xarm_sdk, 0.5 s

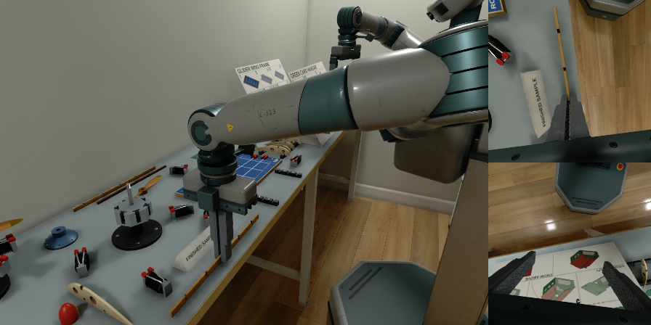R 443 -99 189, 0 0 -100, 0 100 0, 128. L 168 712 23, 0 0 -100, -94 -34 0, 4. Base. Camera -237 1002 433, 69 -60 -40, -66 -75 -2
right.set_servo_cartesian([442.7, -99.4, 188.7, -179.9, -0.2, 180.0])
right.set_gripper_position(850)
left.set_servo_cartesian([168.4, 712.3, 22.8, -179.8, 0.0, -69.8])
left.set_gripper_position(24)
base.move(0.0, 0.0, 0.0)

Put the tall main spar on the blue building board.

right.set_servo_cartesian([442.7, -99.6, 188.8, -179.9, -0.1, 180.0])
left.set_servo_cartesian([205.2, 671.4, 75.7, -179.8, -0.1, -69.8])
left.set_gripper_position(0)
